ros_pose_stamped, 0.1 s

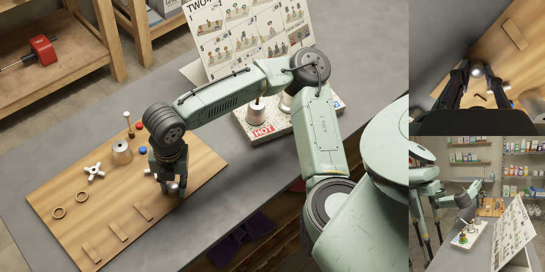R 588 98 32, 0 0 -100, 79 61 0, 32. Base. Camera 172 435 943, 40 -44 -80, -75 -66 -1
pose: {position: {x: 0.5883, y: 0.0982, z: 0.0319}, orientation: {x: 0.441, y: 0.897, z: -0.001, w: 0.002}}
gripper: {position: 0.0322}
base: {forward: 0.0000, left: 0.0000, turn_left: 0.000}

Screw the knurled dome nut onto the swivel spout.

pose: {position: {x: 0.5868, y: 0.0923, z: 0.0464}, orientation: {x: 0.440, y: 0.898, z: -0.001, w: 0.002}}
gripper: {position: 0.0243}
base: {forward: -0.0001, left: -0.0001, turn_left: 0.000}
